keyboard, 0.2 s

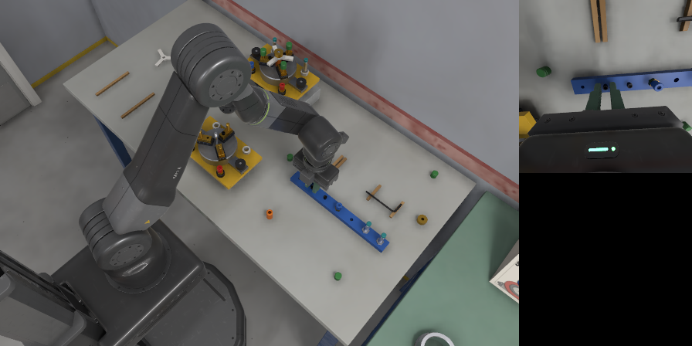R 127 1036 547, 0 100 0, 73 0 -68, 15. Base. Camera 1068, -1 87 49, 100 1 0

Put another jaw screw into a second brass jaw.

> x15
